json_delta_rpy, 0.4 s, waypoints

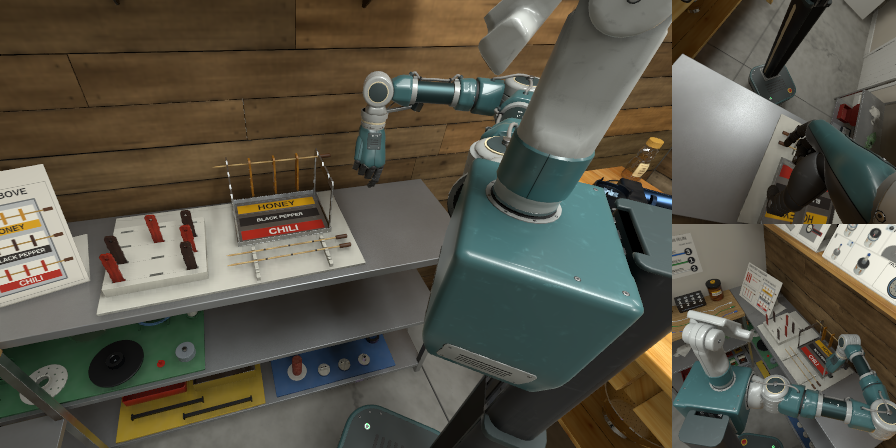R 328 -437 229, 24 -40 -88, -40 79 -47, 43, tips 15 9 119, 15 89 125, 6 43 74, -10 40 66, -21 39 60. Base. Camera 146 370 760, 23 -71 -67, -93 -37 7

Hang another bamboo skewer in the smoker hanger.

{"arm": {"position": {"x": 1.5, "y": 44.6, "z": -2.7}, "rotation": {"roll": 5.1, "pitch": 1.7, "yaw": -37.5}, "grip": 0.19, "thumb": {"thumb_x": 1.2, "thumb_y": 15.7, "thumb_z": -12.4}, "index": {"index_x": 1.3, "index_y": -18.9, "index_z": -17.4}, "middle": {"middle_x": 0.3, "middle_y": 0.5, "middle_z": 0.6}, "ring": {"ring_x": 0.2, "ring_y": 0.5, "ring_z": 0.1}, "little": {"little_x": 0.4, "little_y": 0.0, "little_z": -0.2}}, "base": {"forward": 0.1, "left": 0.0, "turn_left": 0.0}}
